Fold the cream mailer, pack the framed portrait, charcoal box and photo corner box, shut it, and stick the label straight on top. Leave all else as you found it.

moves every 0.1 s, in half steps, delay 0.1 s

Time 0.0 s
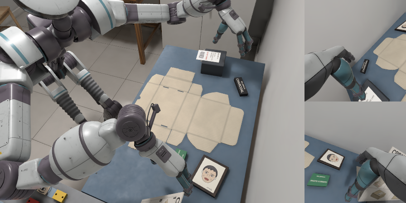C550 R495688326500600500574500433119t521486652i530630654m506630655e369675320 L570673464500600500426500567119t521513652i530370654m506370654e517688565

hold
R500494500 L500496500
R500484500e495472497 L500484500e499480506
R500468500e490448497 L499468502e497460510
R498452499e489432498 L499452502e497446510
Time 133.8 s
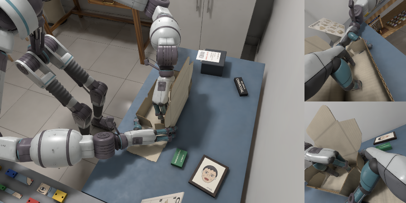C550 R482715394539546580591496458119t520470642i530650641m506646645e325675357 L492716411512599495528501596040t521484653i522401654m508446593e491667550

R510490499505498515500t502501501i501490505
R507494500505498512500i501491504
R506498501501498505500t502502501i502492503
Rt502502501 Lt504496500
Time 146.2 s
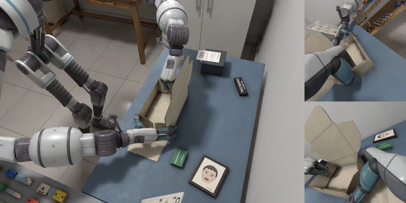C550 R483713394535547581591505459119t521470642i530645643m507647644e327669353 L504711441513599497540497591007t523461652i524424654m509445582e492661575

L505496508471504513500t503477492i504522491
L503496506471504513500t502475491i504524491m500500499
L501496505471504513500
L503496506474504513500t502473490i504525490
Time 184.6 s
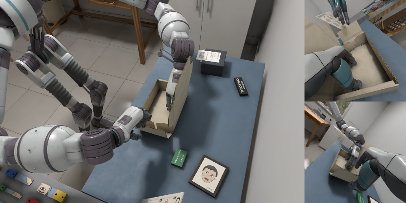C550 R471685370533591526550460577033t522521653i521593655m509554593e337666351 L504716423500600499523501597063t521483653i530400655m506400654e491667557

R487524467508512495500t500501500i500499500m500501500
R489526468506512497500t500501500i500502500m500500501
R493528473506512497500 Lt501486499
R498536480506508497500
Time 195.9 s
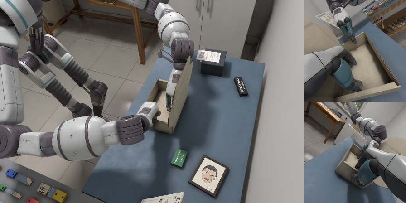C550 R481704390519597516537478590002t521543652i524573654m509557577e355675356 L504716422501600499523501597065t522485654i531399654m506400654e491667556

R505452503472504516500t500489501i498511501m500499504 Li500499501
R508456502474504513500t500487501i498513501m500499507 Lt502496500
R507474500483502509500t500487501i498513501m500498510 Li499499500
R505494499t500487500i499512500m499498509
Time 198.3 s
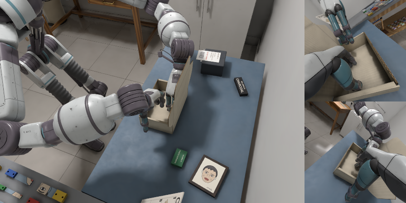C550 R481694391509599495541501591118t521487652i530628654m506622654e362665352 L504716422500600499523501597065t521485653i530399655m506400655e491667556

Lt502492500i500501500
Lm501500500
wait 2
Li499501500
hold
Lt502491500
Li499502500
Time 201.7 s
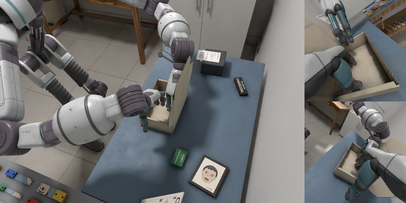C550 R480693389508600496543500590114t521491653i530624655m506628654e362665352 L504716422500600498523501597066t522485653i530399655m506399654e491667557

R496500463510518503500t500511500i500492499m500490500
R497498461510518503500t500511500i500492499m500490500 Li500505500
R496498463510518503500t500511500i500491500m500490500 Lt502488501
R496498463510518503500t500510500i500491500m500489500
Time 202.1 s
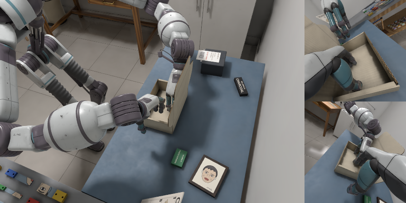C550 R478691383506600502554495584087t521506653i530613654m506615654e357663350 L504716422500600499523501597066t522485653i530399655m506399654e491667557

R495498462509518505500t500511500i500490500m500489500 Lm499500501
R495498462509516505500t500510500i500490500m500489500 Lt502488500
R496498463510516503500t500509500i500489500m500489500
R496498463510518503500t500501500i500494500m500490500 Lt503487499i499505500
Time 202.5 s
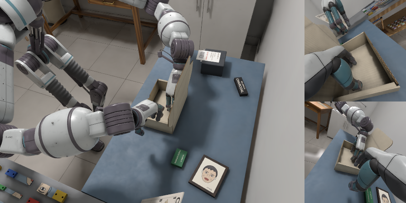C550 R476690376504600508564492577061t521519653i530600655m506601654e352662349 L504716422501600499523501597065t521485654i530399654m506400654e491667556

R495498462509518505500t500501500i500495500m500495500
R498500464507518504500t500502500i500496500m500497500
R503498464508518502500t500503500
R508500467510518503500t500502500
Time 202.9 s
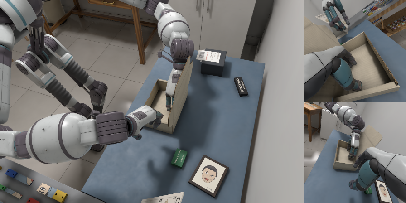C550 R474688370503599513573489567051t521522653i530593655m506593654e348660348 L504716422501600499523501597065t521485654i529399654m505400655e491667556

R513502470513520505500t500508499i500494499m500496499 Li500506501
R526504476515524509500t500500499i500499500m499500500
R537506477521528512500t500499500i500501500e518502501 Li500506500m500499500
R547506479523530512500m500501501
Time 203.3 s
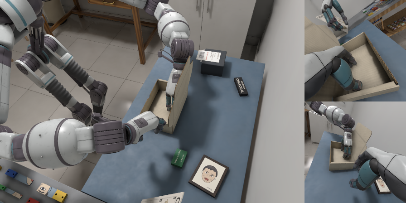C550 R476687365502597522583486554044t521526653i530590654m506591654e347660348 L504716422501600498523502597065t521485653i530399655m505400655e491667557

R552508482523530512500
R555508486523530512500
R554510488523530512500
R552508487522532510500
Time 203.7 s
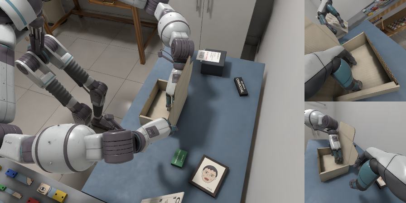C550 R486687363500592539593486533047t521524653i530591654m506592655e354662349 L504716422500600499523501597065t522485653i530399655m505399654e491667557

R552510487522532510500
R553510485523530512500 Li500507500
R555512486523530512500
R553510485522530513500 Lm501500500
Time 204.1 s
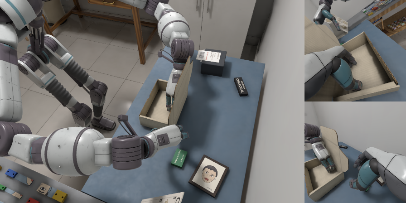C550 R495687362502585553599491510047t521524653i530591654m506592655e360664351 L504716422500600499523501597065t522485653i530399655m506399654e491667556

R551510488521530512500
R550508490522532510500e519500504
R546510497522530510500
R542510511517522507500
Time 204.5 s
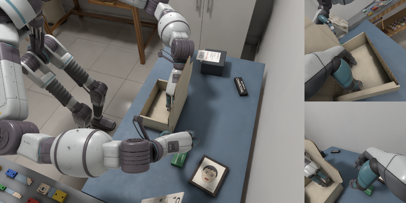C550 R505687361508576565599499488047t521524653i530591654m506592655e366665353 L504716422500600499523501597065t522485653i530399655m506399654e491667556

R537510531507512504500 Li499507499
R533508547502504501500 Lm499500500
R527506549
R518508532
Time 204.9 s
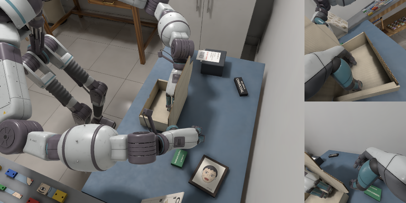C550 R511687368511572568598503481047t521524653i530591654m506592655e369666355 L504716422501600499523501597065t522485653i530400654m506399654e491667556

hold
Lm500500501
Li500506501
R506506497 Li500505501
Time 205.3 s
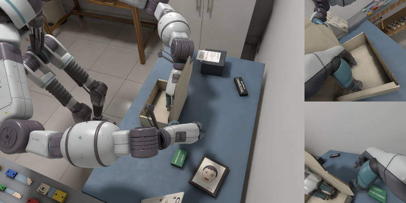C550 R512687371511572568598503481047t521524653i530591654m506592655e369667355 L504716422501600499523501597065t522485653i529401654m506399654e491667556

hold
hold
R508508495
Li500504500m499500500
hold
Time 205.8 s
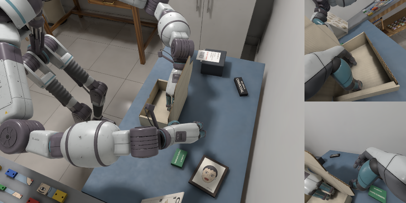C550 R512687371511572568598503481047t521524653i530591654m506592655e370667355 L504716422500600499523501597064t522485653i529401655m506399655e491667557

Li501503500
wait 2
R482506499
R460504504 Li500503500
R450504514
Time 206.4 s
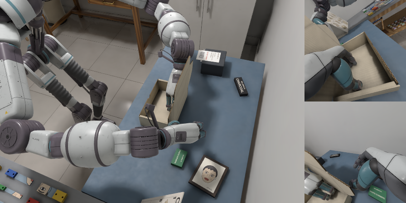C550 R511687372511572568598503481047t521524653i530591654m506592655e368667355 L504716422500600499523501597064t522485653i530401655m505399654e491667557

R459504527e444496485 Li500502500
R472506539502502504500
R483506548503500506500 Li500502500m501500500
R500506556505500508500t501494501
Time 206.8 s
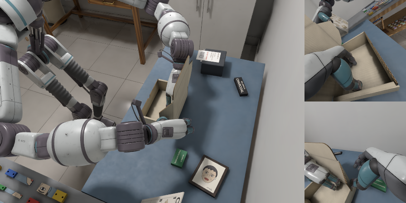C550 R502686376512572568598503480042t520529652i530591654m506592655e357666352 L504716422501600499522501597064t522485653i530400654m505399654e491667557

R510508554505500508500t502498501i500499500m500498500
R516508540505500508500t502503501i500496500m500494500 Lt502488500
R515508523i500496500 Li499502501m500500501
R514506511504500505500t502499500i500496500m500495500
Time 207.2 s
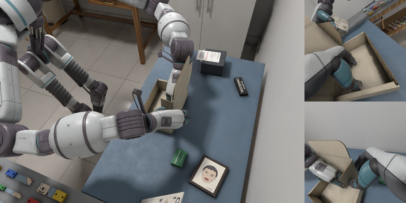C550 R501686387509571570598508480042t519527653i530590654m506589655e358667352 L504716422501600499522501597064t522485653i530400654m506399654e491667557

R513506510503500506500i500496500 Li499501501
R514506508t502504499i500499500m500499499
R515508506501500505500t503509499i500499499m500499499 Lt502489499
R516508505503500506500
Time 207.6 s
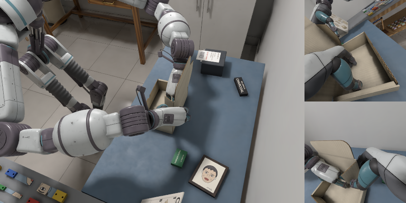C550 R502686390506571571597511481038t519526653i530585654m506584654e361667353 L504716422501600499523501597064t522484654i530401655m506399655e491667557

R517508503505500508500i500499500 Li499500500
R520508502504500509500t502505500i500498500m500499500
R520508502504500509500t502505499m500498500 Lm501500500
R521508501504500509500t502506499i500497500m500497500
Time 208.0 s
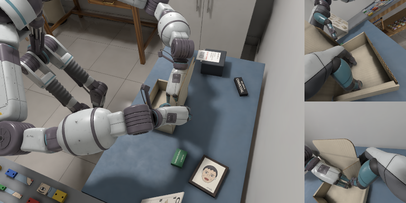C550 R504686391503569572597516481030t520533652i530584654m506584654e364667354 L504716422500600498523502597064t522485653i530400655m506399655e491668557

R519510500504500509500t501506499i500496500m500497500
Rt501507499i500496499m500497499
Rt501507499i500496499m500497499
R506508497t501507498i500496499m500497499
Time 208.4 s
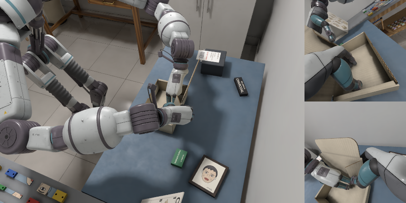C550 R506686392499568574596521482021t521539652i530580653m506580654e369667355 L504716422500600498523502597064t522484653i530400655m506399655e491668557

Rt501507499i500495500m500497500 Li500500499
Rt501507499i500495499
Rt501508499i500494499m500497500 Lt501490501m500501500
Rt501509497i500493498m500496499 Lm499501500
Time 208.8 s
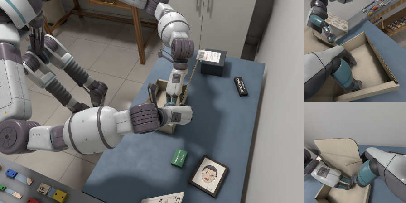C550 R506686392499568574596521482013t522544651i530577653m506576653e369667355 L504716422501600499523501597065t522484653i530400654m506399654e491667557

Rt501509497i500492498m500496499 Li500500501
Rt500503499i500496499m500498500
Rt499495502i500501501m500501501 Li500499501m500500501
Rt499494502i500503501m500502501 Lm500500501
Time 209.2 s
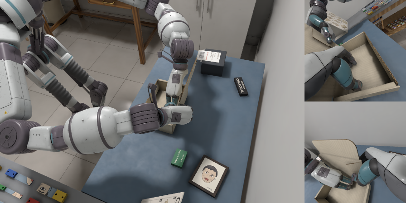C550 R506687392499568574596521482006t522547650i530574653m506573653e369667355 L504716422501600500523500597064t522484654i530400654m506400654e491667556

Ri500502501m500501501 Li500499501
Rt500500501 Lt502491499
Rt500502500
Rt501502500
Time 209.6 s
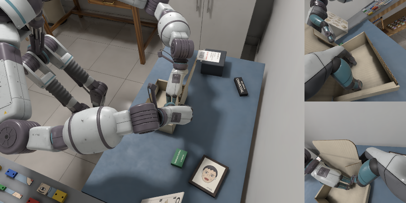C550 R506686392499568574596521482014t521541653i530577654m506574654e368667355 L504716422501600499523501597064t522484654i530400655m506400654e491667556

hold
Rt500501500
Rt501500500 Lm500499500
Li500498500
Lt502491500
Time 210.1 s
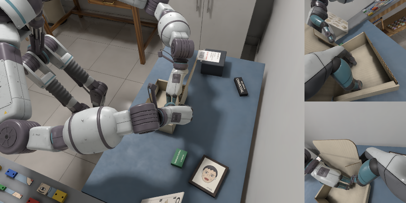C550 R506686392499568574596521482014t521541653i530577654m506574654e369667355 L504716422500600499523501597064t522484653i530400655m506400654e491667557

hold
Rt500501500
Lt501492500i500498501
hold
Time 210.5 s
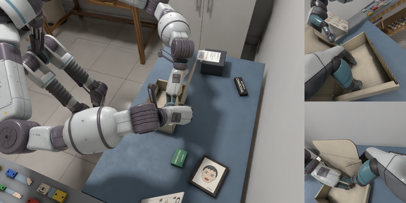C550 R506686392499568574596521482015t521540653i530577654m506574654e369667355 L504716422501600499523501597064t522484653i530400654m506399654e491667557

hold
R502508492500500500500t500500499i500501501m500501501 Lm500500501
R499508490499500497500t500497500i500504501m500505501
R495508488t500493500i500506500m500508500
R496506486499502497500t500499500i500500499m500502500
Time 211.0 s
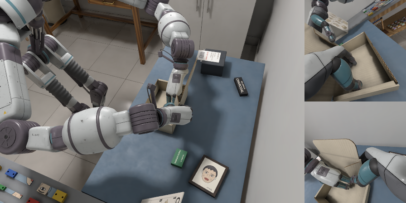C550 R505686392500568573596520482019t521538653i530578655m506576655e367667354 L504716422500600498523501597064t522484653i530400655m506399655e491668557

R496506486499502497500t500499500i500501500m500503500
R496506486498500496500t500496499i500504500m500505500 Lt501493500
R496508484499500495500t500492499i500509500m500509500
R497508482497500494500t500488499i500511500m500510500
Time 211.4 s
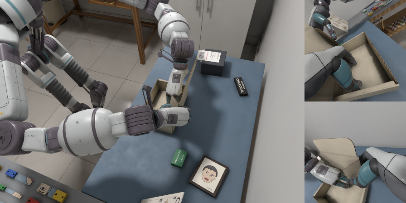C550 R503686390502569572597517481029t521533653i530582655m506582655e364667353 L504716422500600498523501597064t522484653i530400655m506400655e491668557

R498508480497500494500t501490500i500507500
R497506473497500494500t501493500
R487508443500500493500t501497500e470490492 Li500497500
R478508420498500492500t500503500
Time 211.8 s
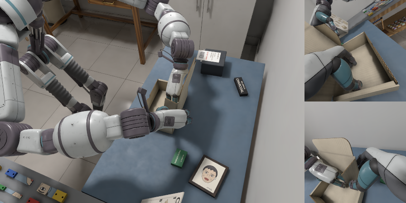C550 R502686386506571570597512480051t522520653i530592655m506592655e361667353 L504716422500600498523502597064t522484653i530400655m506400655e491668557

R484506433 Lt501493501m501499500
Rt500504501
R506510494
R508508498 Lm500499500
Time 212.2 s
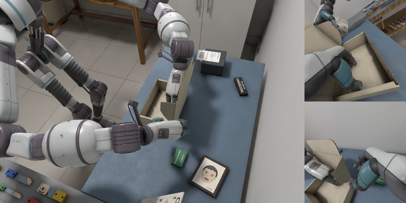C550 R498686375509571570598507480049t522523653i530592655m506592655e355665351 L504716422501600499523501597064t522485654i530400654m506400654e491667557

Lt501493500
Li500497501
R489506479 L498538503t500494500i500503500m499503500
R460502453 L497510505t500492499i500507500m499507500
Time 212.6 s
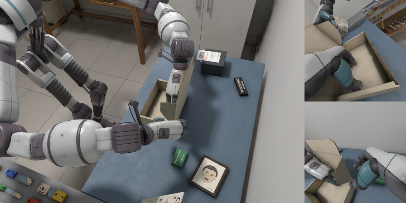C550 R498686375509571570598508480047t522524654i530592655m506592655e356665351 L504716422501600499523501597064t522484654i530400654m506399654e491667556

R428500453 L494480506t500490500i500511500m500510500
R404498490 L492450505t500490500i500512500m500506500
R391500531e386464484 L486422508t500497500i500503500m500505500
R388502548e384454487 L477414515t500502500i501500500m500500501
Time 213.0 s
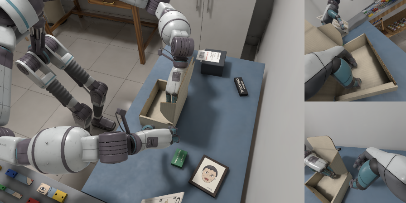C550 R486687369509571570598508480047t522524654i530592655m506592655e342662349 L504712423500600499523501597045t522475653i530410655m506408654e492666558

R402506549500498500500t499497500i500503500m500503500e397448490 L477422523499500502500t501490498i500508499m500504499
R418508552498494499500t499493500i500506500m500507500 L485438533498498503500t500499500i500502500m500502500
R446510547490488497500i500506500 L497464545498494503500t500497500i500502500
R478506538481480493500i500504500m500504500 L513480557498492503500t499503500i500497500e499488560
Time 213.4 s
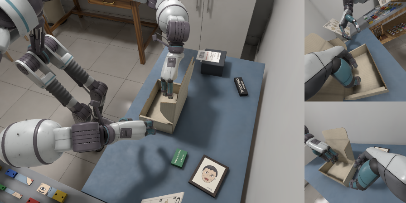C550 R465687379509572569598507481053t521521654i530595655m506595655e321652346 L499695427500600497522503597036t522469653i530415654m506412654e494660563

R499504530476476490500 L520494561497492505500t500501500e494492566
R510504527476474490500 L526498562497492505500i500499500
R511504528474474489500 L524498561497490505500
R515504530474474489500 L522498562497490505500
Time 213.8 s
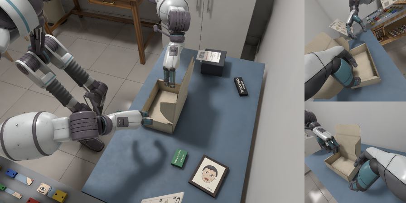C550 R463688385504582558600498495061t521517654i530599655m506599655e320651346 L503692439498600495516506598040t522472653i530412654m506411655e493659576

R517504531474474489500 L522498562498490503500
R518504532474474489500 L523498563498490503500
R518504529472474488500 L523498563497492505500
R518506529473476486500 L523498563495492504500
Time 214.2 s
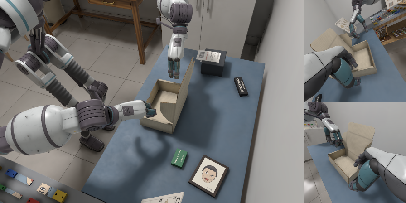C550 R466689390502591542599491514061t521517654i530599655m506599655e327655347 L507691451496600492509508599040t522472653i530412654m506411655e490658589

R517506531473476486500 L520496549496492502500e487488550
R517504531474474489500 L508500526
R516504528474474489500
R516508528474474489500
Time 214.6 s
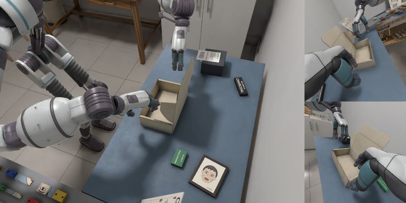C550 R469690396505597524593487533061t521517654i530599655m506599655e334659347 L511690461494599489504511599040t522472653i530412654m506411655e487657599

R515508530472476488500
R516506532472476488500
R516504532473476486500
R517506531475474487500
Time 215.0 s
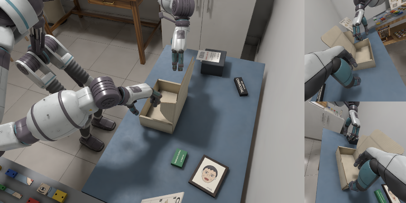C550 R473691401510599506585488551061t521517654i530599655m506599655e341661348 L511691461494599490504511599040t522472653i530412654m506411655e487657599

R515510525474474489500
R516510521474474489500
R520516521476478490500
R530522516483484493500
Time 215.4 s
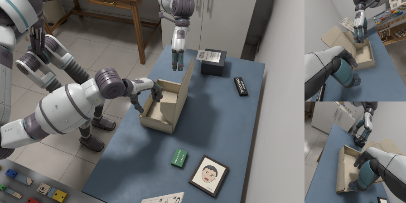C550 R476693406519598490573493568061t521517654i530599655m506599655e347664349 L511691461494599490504510599040t522472653i530412654m506411655e487657599

R541536510491492495500
R550546497497496498500
R549556492
R544558489e526520515
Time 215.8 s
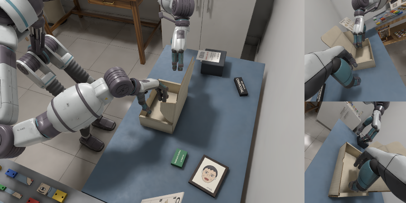C550 R484699407523596484567496574061t521517654i530599655m506599655e354668352 L511691461494599490504510599040t522472653i530412654m506411655e487657599

R531560491
R520558493
R509552496
R504538498
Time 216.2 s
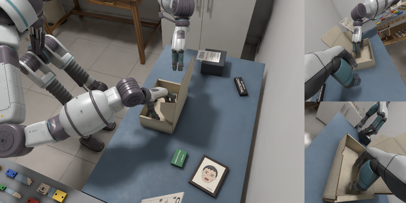C550 R492711406523596484567496574061t521517654i530599655m506599655e358673356 L511691461494599490504510599040t522472653i530412654m506411655e487657599

R501522498
Rt501499500
hold
hold
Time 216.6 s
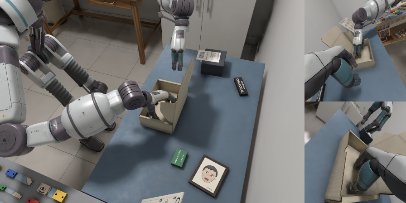C550 R492714405523596483568496574061t520517653i530599654m506599655e358674356 L510690461494599490504511599040t522472653i530412654m506411655e487657599

Rt502500500
Rt503500500
R501516498
L504502498
L505502499
Rt504500500
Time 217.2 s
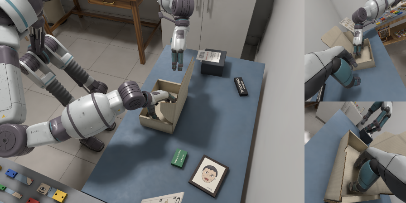C550 R492714405524596484567496574062t520517653i530599654m506599655e358674356 L511691461494599490504511599040t522472653i530412654m506411655e487657599

hold
Ri501501501
hold
hold
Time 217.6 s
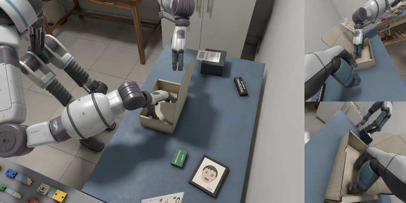C550 R492714405524596484567496574062t521516653i530598655m506599655e358674356 L511691461494599490504511599040t522472653i530412654m506411655e487657599

R500522500i500502500
R500528500t504501501
R500532500
R499536497t505501501
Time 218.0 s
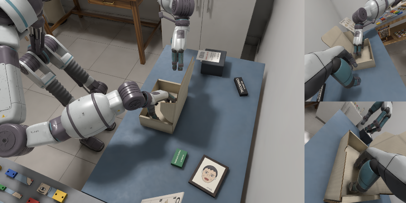C550 R492714406524596484567496574062t520516653i530598655m506599655e358674356 L511690461494599490504511599040t522472653i530412654m506411655e487657599

hold
R499538497t506501501i501503500
hold
hold
Rt507501501i501502501 L507502500502498501500
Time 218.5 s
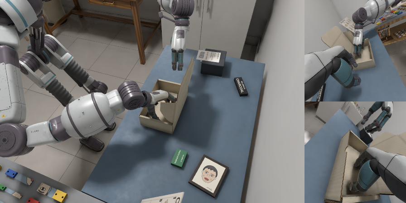C550 R492715406524596483568496574062t520517653i529599654m506599655e358674357 L511690461494599490504511599040t522472653i530412654m506411655e487657599

L510500503501496503500
L510498506498494503500
Rt508501501 L510498506498494503500
R502540497i502503501 L512498507501494503500
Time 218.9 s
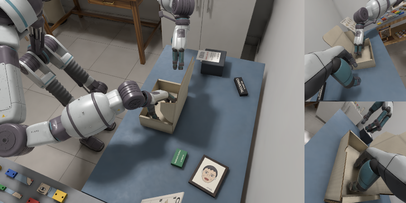C550 R492714406524596483567496574062t520517653i529599654m506599655e358674357 L511690462493599489502511599040t522472653i530412654m506411655e486656600

L512498507501494503500
L510500506499494502500
Rt508501500 L511500504498492503500
L511500504
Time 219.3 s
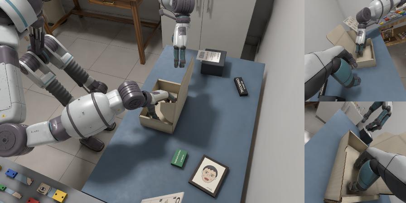C550 R492714405524596483567496574062t521517654i530599655m506599655e358674357 L512689465493599488497511599040t522472653i530412654m506411655e485656602

L511500504501494503500
Rt508501500 L511502504501494503500
Ri501504500 L512500503498492503500
Rt509501501 L513502501498494503500
